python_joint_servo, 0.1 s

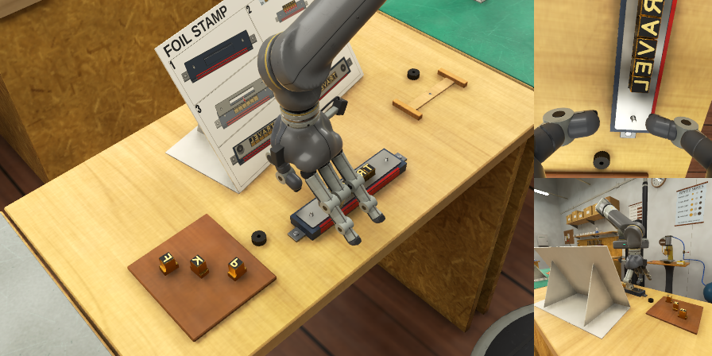R joints -16 71 50 83 142 -68 92, 472 452 50, -7 -3 -100, -99 -11 7, 45, tips 0 -35 158, 30 122 160, 0 33 160, -30 124 158. Torso joints 913. Camera -109 920 882, 58 -38 -72, -61 -79 -7
arm.servo_j([-0.278, 1.237, 0.870, 1.441, 2.480, -1.188, 1.609])
arm.gripper.move(0.045)
arm.move_thumb(0.000, -0.035, 0.158)
arm.move_index(0.030, 0.122, 0.160)
arm.move_middle(0.000, 0.033, 0.160)
arm.move_ring(-0.030, 0.124, 0.158)
torso.move(0.913)

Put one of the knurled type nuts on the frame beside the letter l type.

arm.servo_j([-0.395, 1.295, 0.860, 1.277, 2.480, -1.219, 1.591])
arm.move_thumb(0.000, -0.036, 0.158)
arm.move_index(0.030, 0.125, 0.156)
arm.move_ring(-0.030, 0.125, 0.156)
